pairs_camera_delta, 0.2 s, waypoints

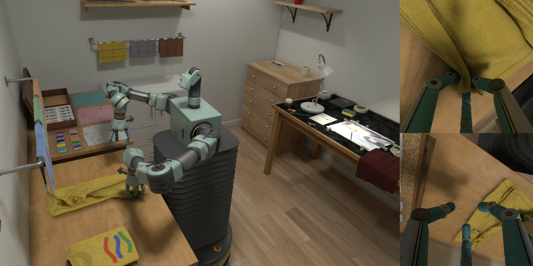R -444 51 1586, -17 88 45, 44 48 -76, 50, tips 0 -33 147, 29 17 147, -28 16 147. L -313 305 1447, -5 82 56, -5 -57 82, 16, tips 0 12 147, 15 -9 147, -17 -10 146. Base. Camera 1822, 4 -86 -50

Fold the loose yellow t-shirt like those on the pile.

R: position x=+0 y=+0 z=+0 grip=+1 thumb thumb_x=+0 thumb_y=-1 thumb_z=+1 index index_x=+0 index_y=+0 index_z=+0 middle middle_x=+0 middle_y=+0 middle_z=+0 | L: position x=+0 y=-1 z=+1 grip=-9 thumb thumb_x=+0 thumb_y=-6 thumb_z=+0 index index_x=-4 index_y=+2 index_z=+0 middle middle_x=+4 middle_y=+2 middle_z=+0 | base forward=+0 left=+0 turn_left=+0.0
